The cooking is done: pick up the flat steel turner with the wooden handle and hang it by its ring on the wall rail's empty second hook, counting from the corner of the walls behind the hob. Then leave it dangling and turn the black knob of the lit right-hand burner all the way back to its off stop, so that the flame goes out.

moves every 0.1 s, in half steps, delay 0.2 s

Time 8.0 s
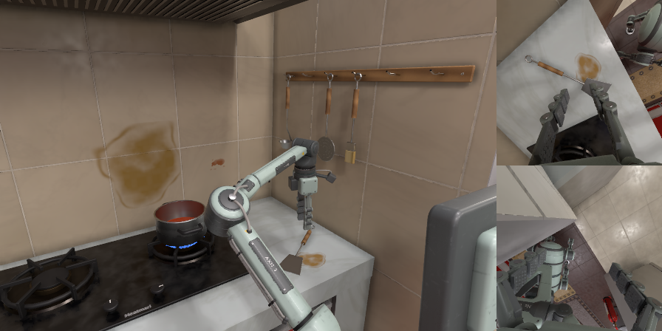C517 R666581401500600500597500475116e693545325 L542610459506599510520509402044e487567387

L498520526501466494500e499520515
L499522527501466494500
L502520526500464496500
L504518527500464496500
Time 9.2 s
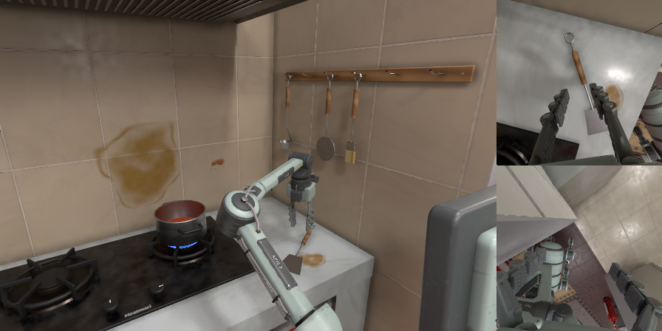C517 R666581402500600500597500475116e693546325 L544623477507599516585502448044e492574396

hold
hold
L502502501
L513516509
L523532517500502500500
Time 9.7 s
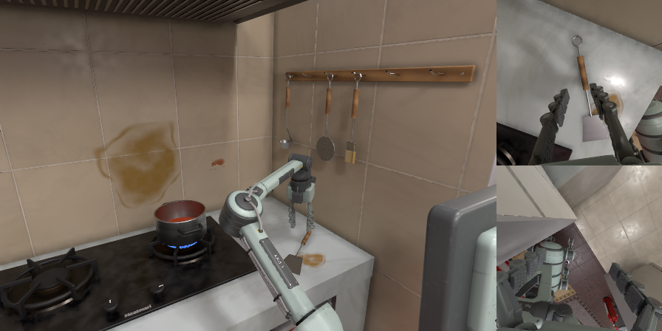C517 R666581401500600500597500475116e693546325 L544625479508598516590500456044e494574398

L525538518500504500500
L521536516
L514534512
L509532509
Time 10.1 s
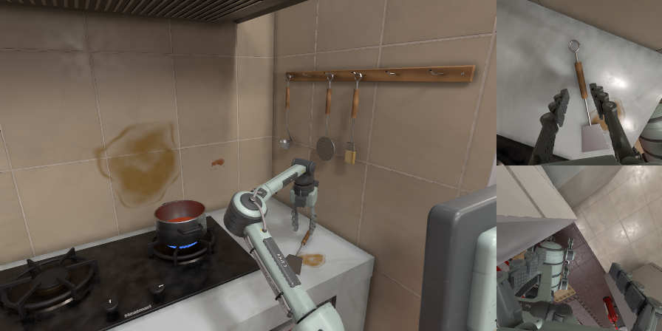C517 R666581402500600500597500475116e693546325 L548630482508598516589500455044e497576401

L504526505
L503520504
L499512502
hold
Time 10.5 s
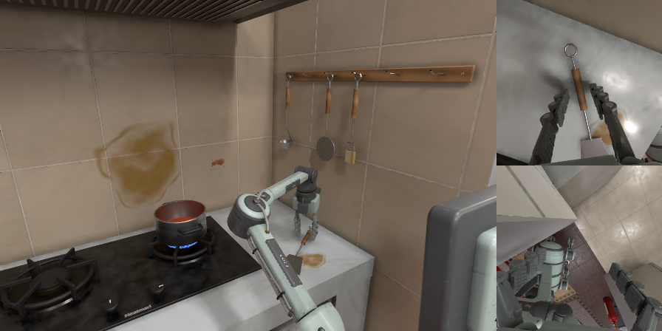C517 R666581401500600500597500475116e693546325 L550637484508598516589500455044e498579403

hold
hold
L500500500500500500460
L500500500500500500460
L500500500500500500460
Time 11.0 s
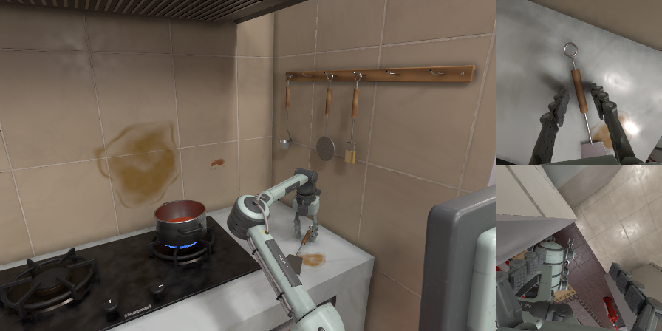C517 R666581401500600500597500475116e693546325 L550639484508598516589500455044e498579404

L500500500500500500460
hold
hold
hold
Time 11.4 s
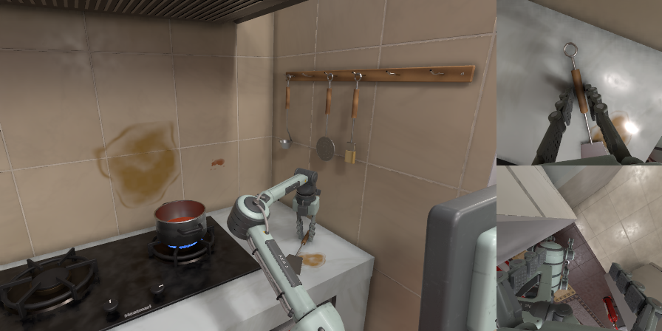C517 R666581401500600500597500475116e693546325 L550639484508598516589500455018e498579404

hold
L499484497503500499500
L497454492e493478483
L488426489509502496500e480472474
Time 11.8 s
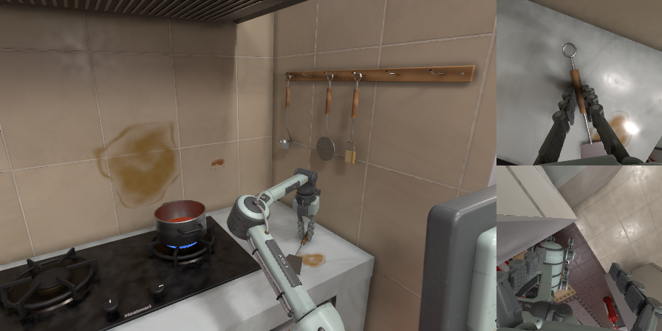C517 R666581401500600500597500475116e693546325 L550639484508598516589500455015e498579404

L477414492519502490500e458478460
L467414498525502486500
L463416501528502485500
L465418502529504484500
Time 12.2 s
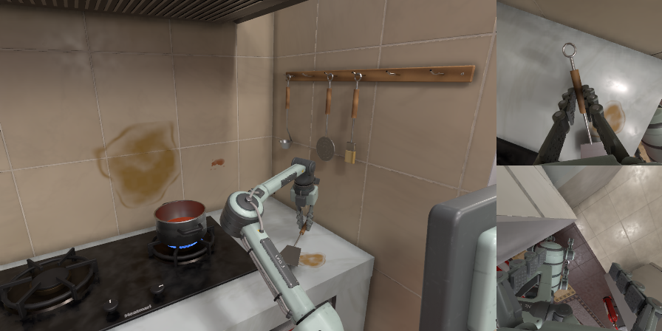C517 R666581401500600500597500475116e693545325 L548625482512596524589500454015e492575397

L464418504529504484500
L465416506529502484500
L469414508532502483500
L469412511532502483500e466514466
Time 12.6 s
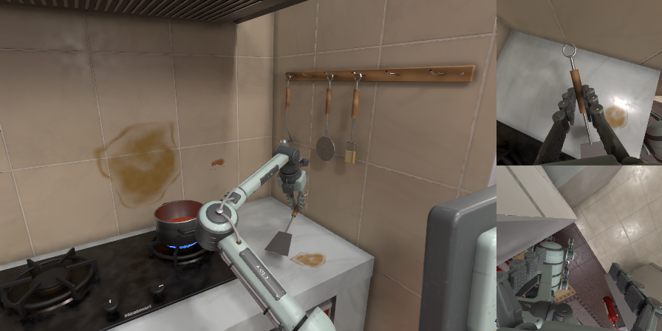C517 R666581401500600500597500475116e693546325 L540607483524586544588500452015e480577387

L471408512529504484500e474510473
L474406516529504484500e481508481
L477406517530502482500
L482406522528502481500
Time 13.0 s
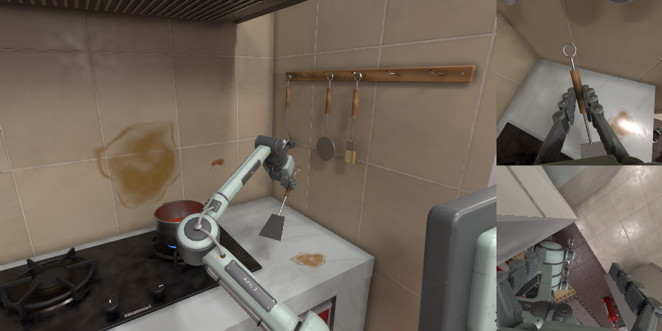C517 R666581401500600500597500475116e693546325 L533587485536570562587500450015e472580380

L486406527525504482500
L491406529524506484500
L495406531525508484500
L498406533524508481500e522484518
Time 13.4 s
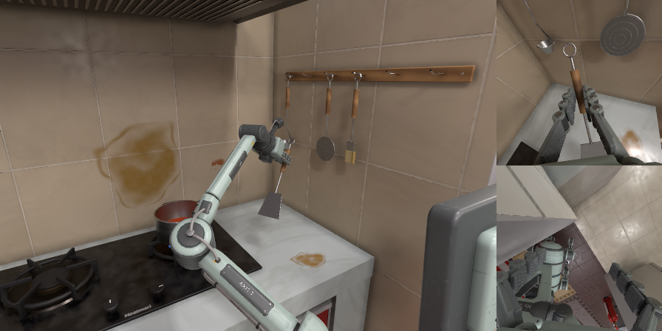C517 R666581401500600500597500475116e693545325 L528566490546550573585499448015e470581379

L501408537524510481500e529482522
L505408539525512482500
L506410539525512482500
L507414538525514482500
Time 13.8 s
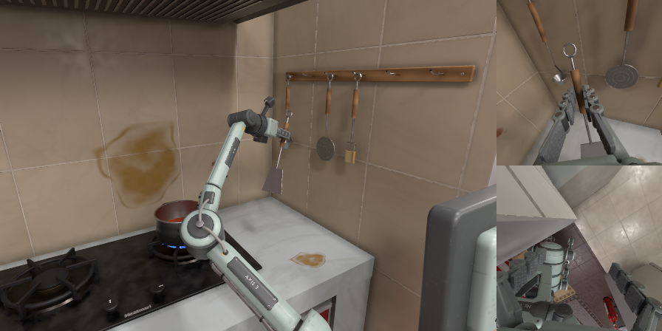C517 R666581401500600500597500475116e693546325 L528545497557530577581497441015e476577384

L508416536525514482500
L509426534523512483500
L507440529519510485500
L503462520513506489500
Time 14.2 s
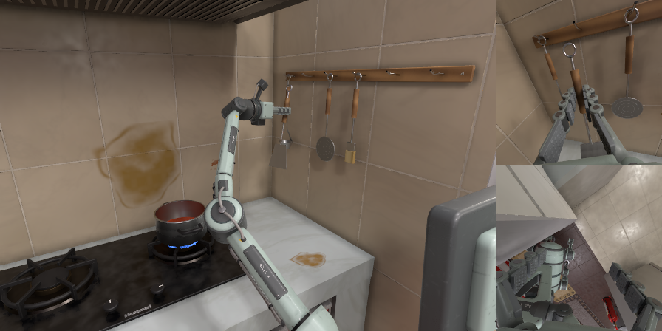C517 R666581401500600500597500475116e693546325 L529526505568507573573499432015e488574394

L500484509
hold
L498498499500500500500
L500500500
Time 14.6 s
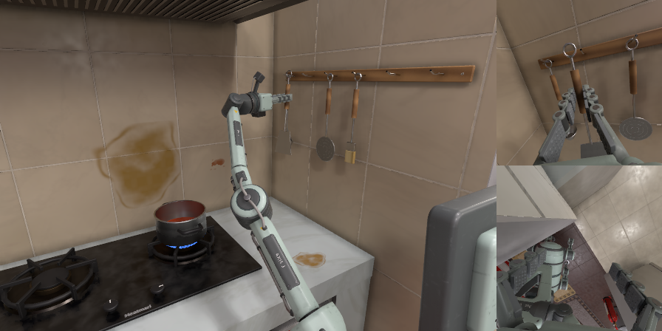C517 R666581402500600500597500475116e693546325 L530517509572495569569500428015e500571400

hold
L512498504
L532494508
L544492512
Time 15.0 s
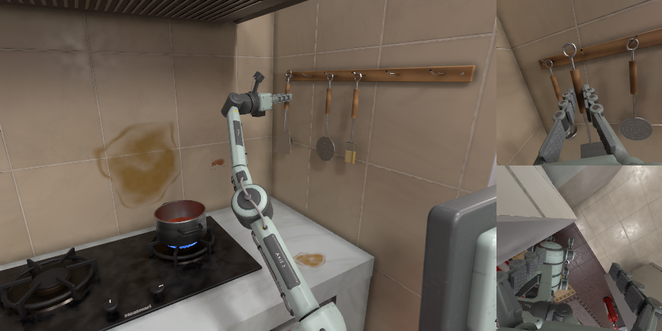C517 R666581401500600500597500475116e693546325 L530517509572495569569500428015e501571400

L539496512
L530500511
L525504513
L524506515
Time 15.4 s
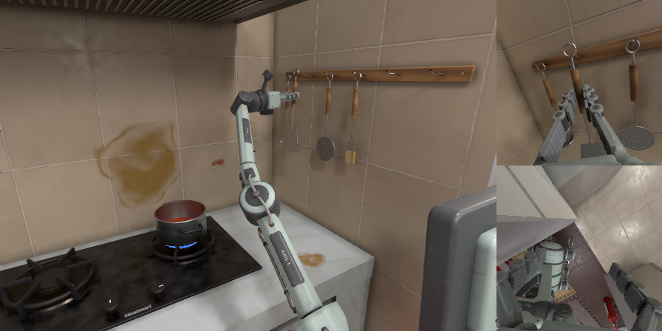C517 R666581401500600500597500475116e693546325 L538516511572495569569500428015e505570402

L522508514501500498500
L520508513504500497500
L519510512504500497500
L521510511504500497500
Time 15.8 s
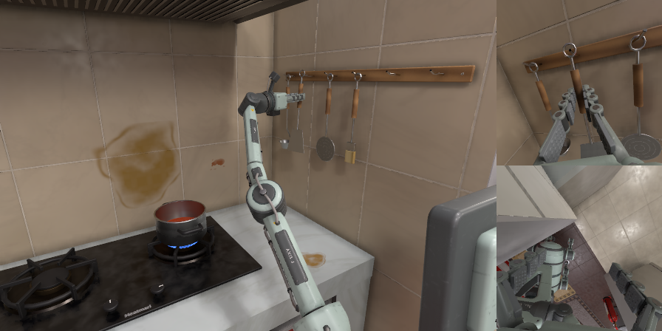C517 R666581401500600500597500475116e693546325 L543517515572494569569500428015e509570403

L520508513505500496500
L516508513503500495500
L513506509502500496500
L509504505504500497500
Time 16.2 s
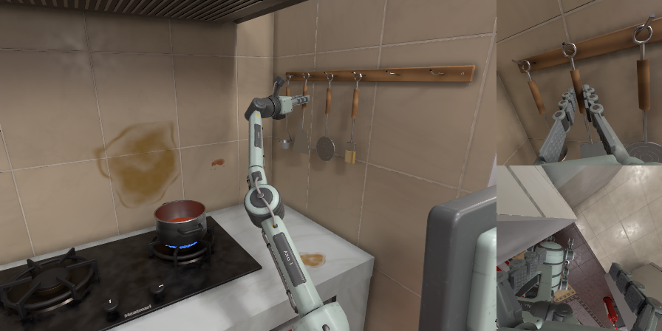C517 R666581401500600500597500475116e693546325 L548519517572490569569500428015e508573405

L504500502
hold
hold
hold
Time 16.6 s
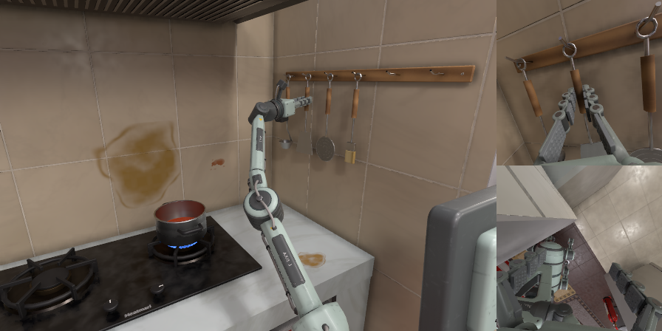C517 R666581401500600500597500475116e693546325 L550520519572487569569500428015e507575406

hold
L500500500500500500538
hold
hold
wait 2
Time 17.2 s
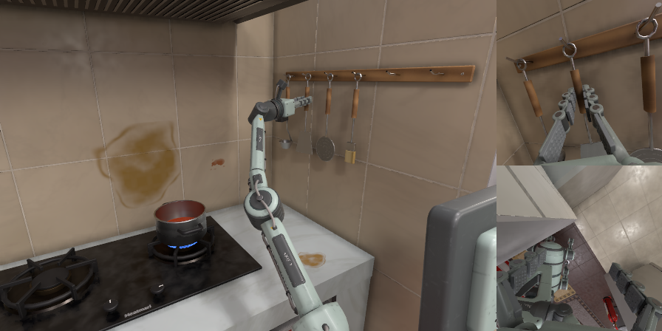C517 R666581401500600500597500475116e693546325 L550520519572488569569500428015e508575406

hold
hold
hold
hold
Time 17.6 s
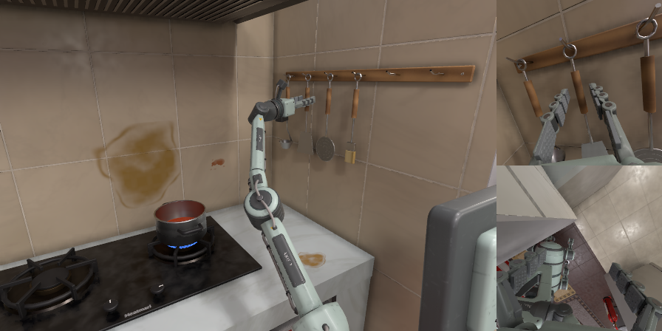C517 R666581401500600500597500475116e693546325 L550520519572488569569500428049e508575406

hold
L497502496500500500507
L477504479500496500500
L452512459498492499500
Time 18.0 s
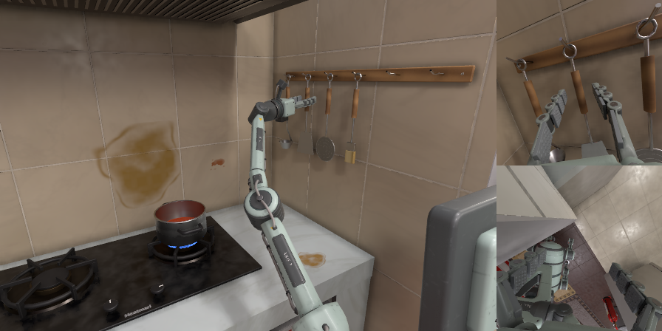C517 R666581401500600500597500475116e693546325 L550520519572488569569500428053e508575406

L432526444495496497500e390528447
L431544443488502496500
L434558449485510494500
L436566455482516491500
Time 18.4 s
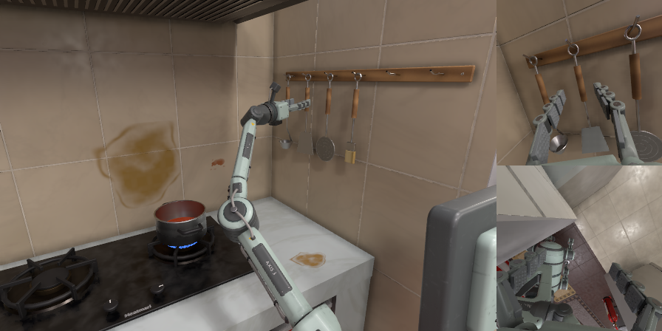C517 R666581401500600500597500475116e693546325 L541523511569488572572498431060e490580398

L436570458481518490500
L436570458481520490500
L437570456480520492500
L438570454480518492500
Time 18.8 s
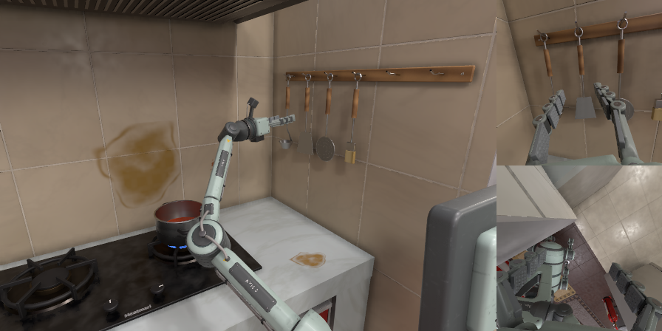C517 R666581401500600500597500475116e693546325 L527537501574492567565485426060e475590389

L438568451480514492500
L439566448477510492500
L442562442476506494500
L445560437475502496500
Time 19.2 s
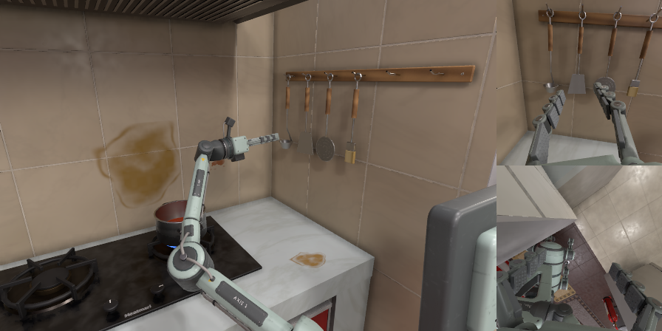C517 R666581401500600500597500475116e693546325 L513552490581496558554469422060e466599382

L446556431472498497500
L448552427470492500500
L452546423470488502500
L456542420469484504500
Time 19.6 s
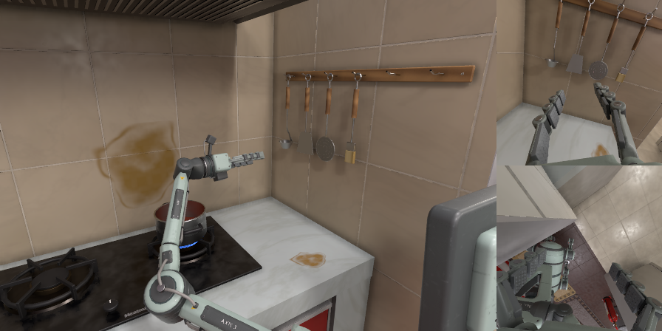C517 R666581401500600500597500475116e693546325 L500566477582503558552452429060e457607368

L462538421470480505500
L468530424471478507500e489538447
L469528425471478507500e495534459
L471526426471478507500
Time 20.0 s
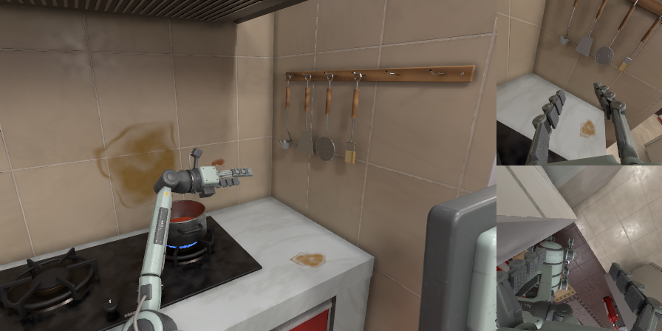C517 R666581401500600500597500475116e693546325 L491575459573519566561439449060e452616352

L472526424471478507500
L471528426471478507500
L470528428471478507500
L468528427469480507500e500510487
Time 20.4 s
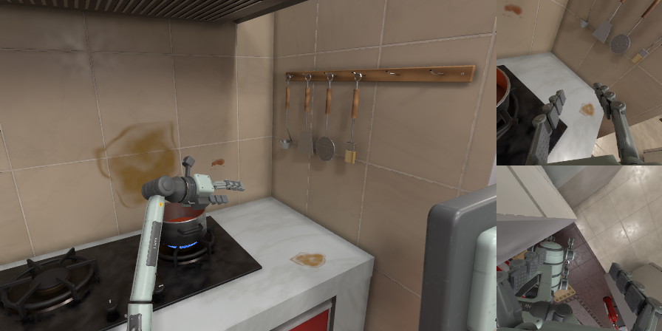C517 R666581401500600500597500475116e693545325 L484581442559537572571434475060e451623342

L467530430469480508500
L466530439470480509500
L464532447469480508500
L462534453469482508500
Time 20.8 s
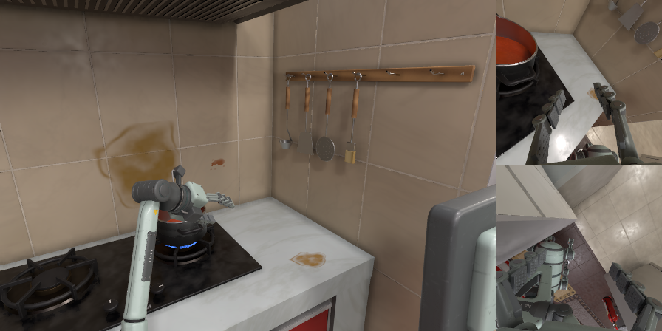C517 R666581401500600500597500475116e693545325 L477588426544555571577436503060e451626337

L460536461468484510500e498480487
L456536468468484510500e497468480
L454538476468484510500e497464480
L453540482466486509500e498464483
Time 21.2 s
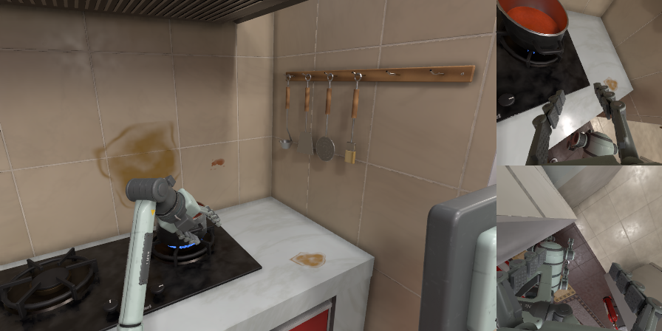C517 R666581401500600500597500475116e693545325 L468596416530573561578444528060e451624334

Re500500500 L451540490465486511500e498458490
L447542497467486512500e502456496
L447544502467488512500e502458505
L445542505468488510500e503452508
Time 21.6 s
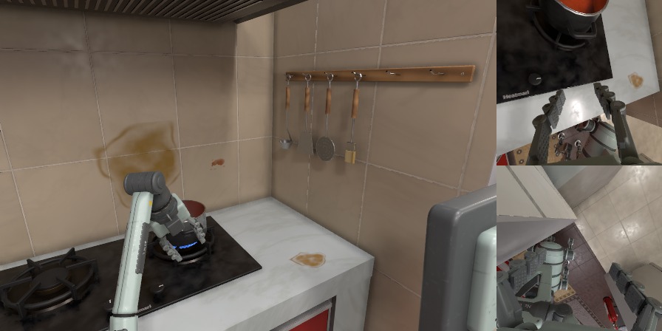C517 R666581401500600500597500475116e693545325 L458604411518588543577460550060e450615331

L444544507468488510500e503450515
L446546508467488512500e505450521
L449556507469490511500e506456519
L456564506472490510500e508460511
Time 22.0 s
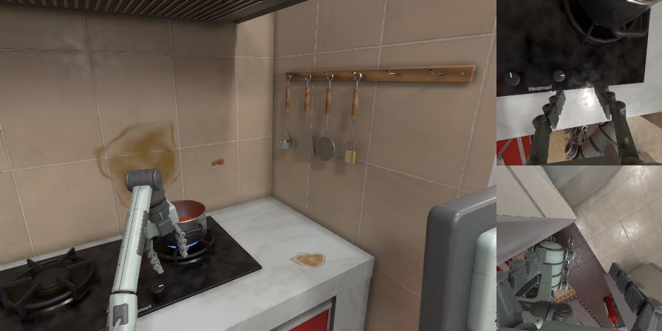C517 R666581401500600500597500475116e693546325 L445614412508598520574481564060e451605333

L471566503483494507500e508460493
L488562501e508462477
L496548498e508466477
L500534500e507470486
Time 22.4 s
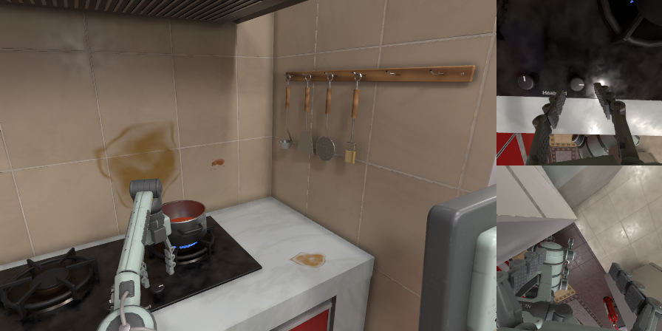C517 R666581402500600500597500475116e693546325 L436627413501600500570500571060e452596335

L502518501
hold
hold
hold
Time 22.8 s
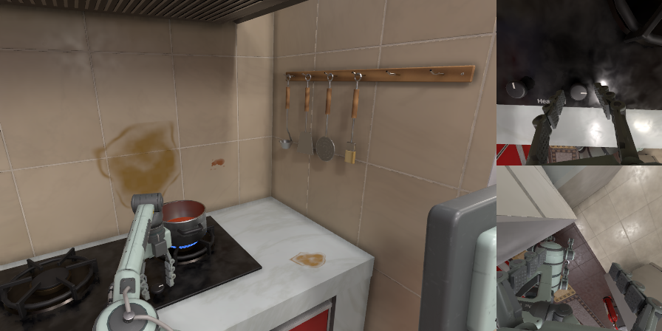C517 R666581401500600500597500475116e693546325 L436635413500600500570500571060e453590332

L496500503500498500460
L493500505500498500460
L495500504500500500460
hold
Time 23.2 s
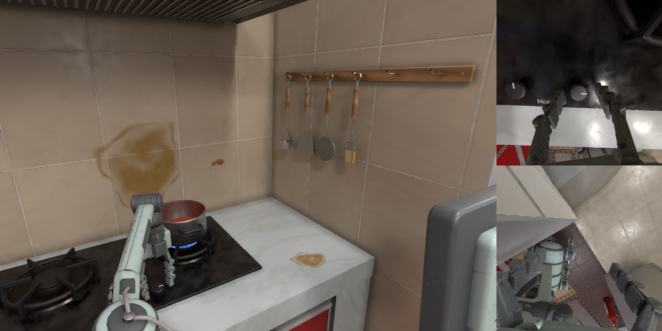C517 R666581401500600500597500475116e693546325 L435635414500600500570500572060e453590332

L500500500500500500460
L500500500500500500462
hold
hold
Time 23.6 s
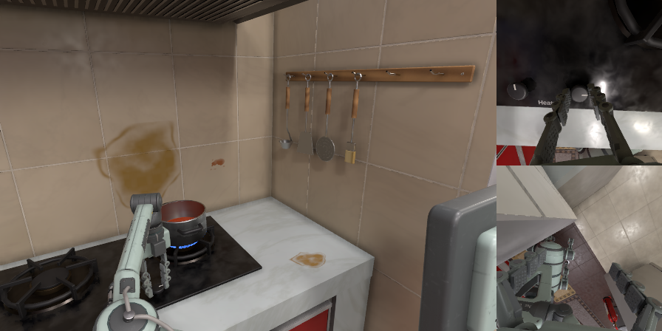C517 R666581401500600500597500475116e693546325 L435635414500600500570500572035e453591332

L499500502500466500500
L499500502500432500500
L499500502500416500500
L501500503500412500500
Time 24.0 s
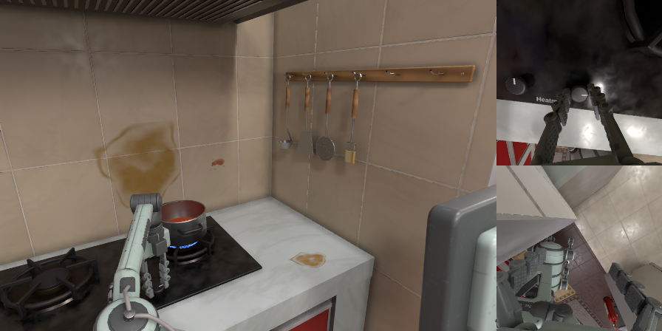C517 R666581401500600500597500475116e693546325 L435635414500600500556500583035e453590332

L501500503500412500500e503490504
L501500503500412500500
L501500503500410500500
L500500504500412500500e503490504
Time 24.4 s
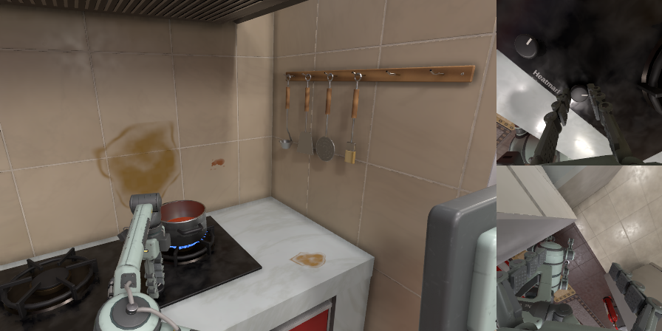C517 R666581401500600500597500475116e693546325 L435635413500600500495500600035e454587332

L500500504500422500500
L500500504500434500500
L500500504500450500500
L499500506500466500500
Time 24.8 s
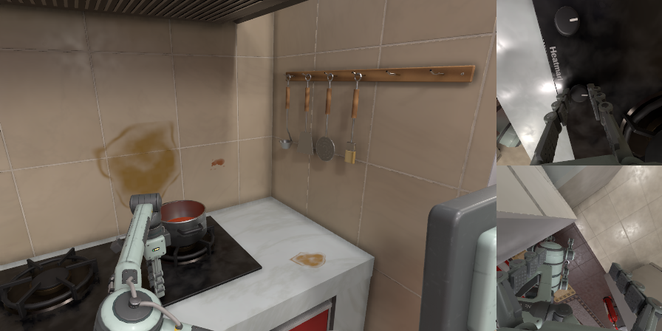C517 R666581401500600500597500475116e693545325 L435635413500600500439500579035e455585331

L499500506500482500500
hold
hold
L500500504502494501522
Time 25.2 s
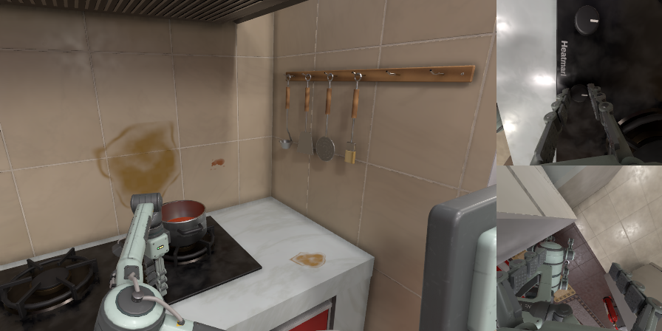C517 R666581401500600500597500475116e693545325 L435635413500600499425500566035e456583332

hold
hold
hold
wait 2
L498494499
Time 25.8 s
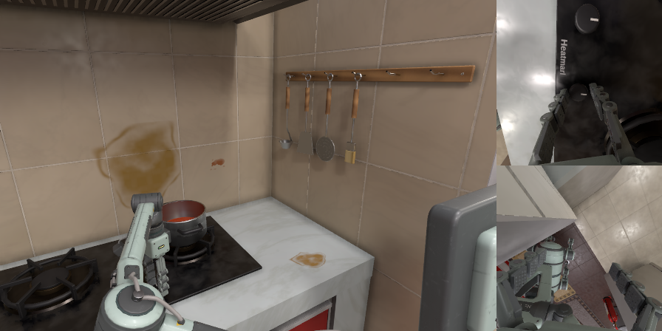C517 R666581402500600500597500475116e693545325 L435635414500600500424500565049e456583332

L500468500
L502438496
L507422486
L515424476e521456486
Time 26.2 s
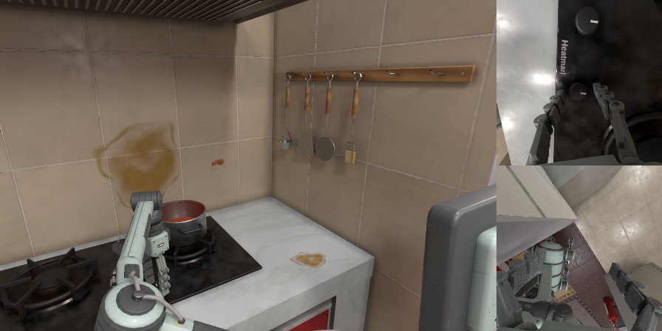C517 R666581402500600500597500475116e693545325 L435632414500600500423500564057e456582332

L517436473e526448480
L516450474e529448479
L510472485e520466488
hold
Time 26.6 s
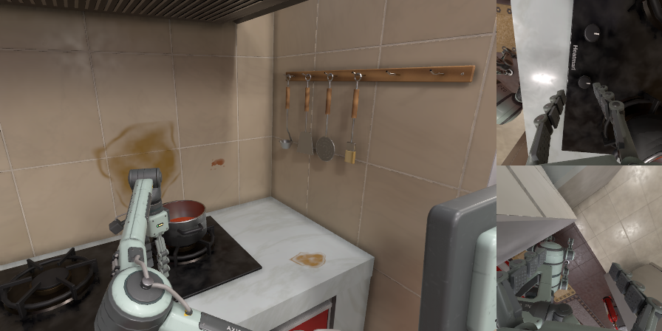C517 R666581401500600500597500475116e693546325 L438615409499600500423499564057e462571328

hold
hold
hold
hold
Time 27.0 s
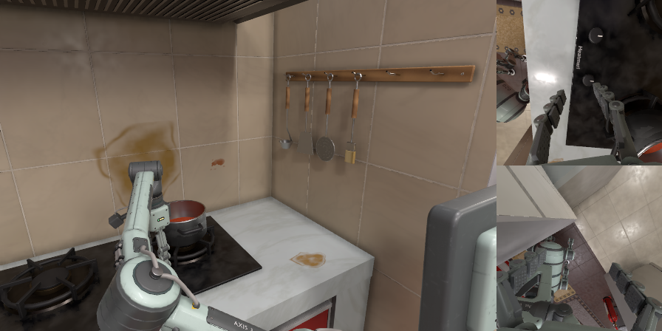C517 R666581401500600500597500475116e693546325 L439613408499600500423499564057e463569328

hold
hold
hold
hold
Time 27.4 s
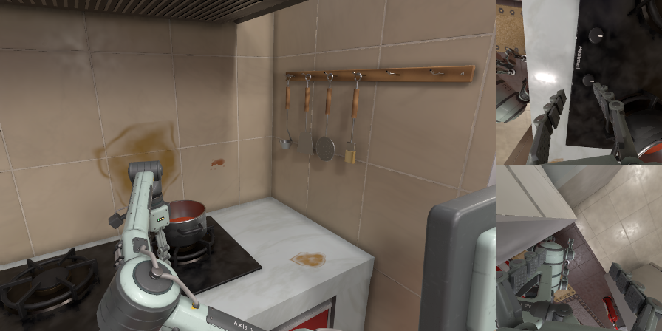C517 R666581401500600500597500475116e693546325 L439613408499600500423500564057e463569328

hold
hold
hold
hold
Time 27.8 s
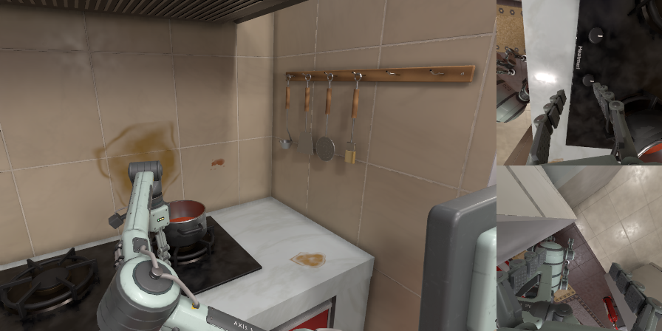C517 R666581401500600500597500475116e693546325 L439613408499600500423500564057e463569328

done
